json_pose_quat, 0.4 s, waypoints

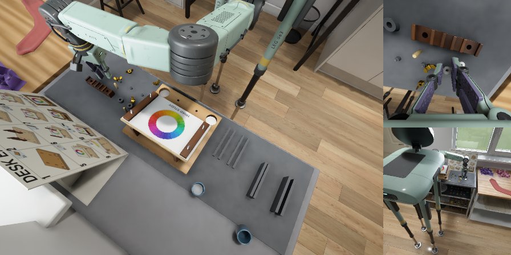R 610 -336 821, -6 -4 -100, 29 -96 2, 17. Base. Camera 804 170 1375, -34 -18 -92, -57 82 5
{"arm": {"position": [0.610, -0.336, 0.821], "rotation": [0.013, 0.989, 0.144, -0.035], "gripper": 0.017}, "base": [0.000, 0.000, 0.000]}

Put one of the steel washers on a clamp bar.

{"arm": {"position": [0.607, -0.337, 0.835], "rotation": [0.075, 0.994, -0.053, 0.063], "gripper": 0.016}}
